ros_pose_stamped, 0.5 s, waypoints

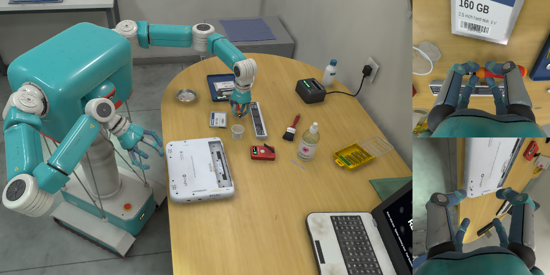R 477 -187 906, 61 22 -76, 79 -9 60, 70, tips 0 -42 123, 42 0 123, 0 42 123, -42 0 123. L 595 266 793, -3 4 -100, -98 19 4, 19, tips 0 18 123, 13 0 123, 0 -14 123, -18 0 123. Base. Camera 921 -764 1674, -30 65 -69, 90 44 3
right_pose: {position: {x: 0.4768, y: -0.1869, z: 0.9056}, orientation: {x: 0.670, y: 0.658, z: 0.311, w: 0.145}}
right_gripper: {position: 0.0700}
right_thumb: {thumb_x: 0.0000, thumb_y: -0.0415, thumb_z: 0.1233}
right_index: {index_x: 0.0415, index_y: 0.0000, index_z: 0.1229}
right_middle: {middle_x: 0.0000, middle_y: 0.0419, middle_z: 0.1229}
right_ring: {ring_x: -0.0420, ring_y: 0.0000, ring_z: 0.1230}
left_pose: {position: {x: 0.5952, y: 0.2664, z: 0.7927}, orientation: {x: -0.638, y: 0.770, z: 0.025, w: 0.002}}
left_gripper: {position: 0.0187}
left_thumb: {thumb_x: 0.0000, thumb_y: 0.0180, thumb_z: 0.1229}
left_index: {index_x: 0.0134, index_y: 0.0000, index_z: 0.1229}
left_middle: {middle_x: 0.0000, middle_y: -0.0142, middle_z: 0.1225}
left_ring: {ring_x: -0.0181, ring_y: 0.0000, ring_z: 0.1226}
base: {forward: 0.0000, left: 0.0000, turn_left: 0.000}

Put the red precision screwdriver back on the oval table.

right_pose: {position: {x: 0.4767, y: -0.1869, z: 0.9057}, orientation: {x: 0.670, y: 0.658, z: 0.311, w: 0.145}}
right_gripper: {position: 0.0701}
right_thumb: {thumb_x: 0.0000, thumb_y: -0.0418, thumb_z: 0.1233}
right_index: {index_x: 0.0419, index_y: 0.0000, index_z: 0.1237}
right_middle: {middle_x: 0.0000, middle_y: 0.0421, middle_z: 0.1237}
right_ring: {ring_x: -0.0413, ring_y: 0.0000, ring_z: 0.1238}
left_pose: {position: {x: 0.5952, y: 0.2671, z: 0.7814}, orientation: {x: -0.638, y: 0.770, z: 0.030, w: 0.001}}
left_gripper: {position: 0.0036}
left_thumb: {thumb_x: 0.0010, thumb_y: 0.0087, thumb_z: 0.1187}
left_index: {index_x: -0.0016, index_y: 0.0010, index_z: 0.1150}
left_middle: {middle_x: 0.0030, middle_y: -0.0017, middle_z: 0.1167}
left_ring: {ring_x: -0.0056, ring_y: 0.0010, ring_z: 0.1165}
